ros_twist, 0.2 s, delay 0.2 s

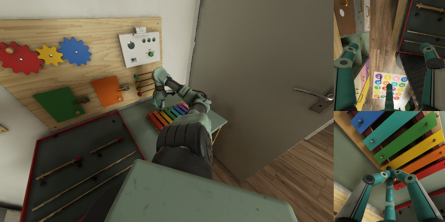R 252 -661 86, 0 0 -100, 25 97 0, 0, tips 0 -5 147, 6 5 147, -6 5 147. L 578 117 291, 0 0 -100, 0 -100 0, 142, tips 0 82 147, 71 -41 147, -71 -41 147. Base. Head -75 41. Camera 47 -84 591, 20 -72 -66, -96 -27 0

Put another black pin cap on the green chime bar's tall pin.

right_twist: {linear: {x: 0.173, y: 0.088, z: 0.019}, angular: {x: 0.46, y: -0.25, z: -0.25}}
right_gripper: {position: 0.024}
right_thumb: {thumb_x: 0.000, thumb_y: -0.050, thumb_z: 0.003}
right_index: {index_x: 0.049, index_y: 0.026, index_z: 0.010}
right_middle: {middle_x: -0.044, middle_y: 0.024, middle_z: 0.007}
left_twist: {linear: {x: 0.000, y: 0.000, z: 0.000}, angular: {x: 0.00, y: 0.00, z: 0.00}}
left_gripper: {position: 0.142}
left_thumb: {thumb_x: 0.000, thumb_y: 0.000, thumb_z: 0.000}
left_index: {index_x: 0.000, index_y: 0.000, index_z: 0.000}
left_middle: {middle_x: 0.000, middle_y: 0.000, middle_z: 0.000}
cmd_vel: {linear: {x: 0.000, y: 0.000}, angular: {z: 0.00}}
head: {pan: 0.00, tilt: 0.00}
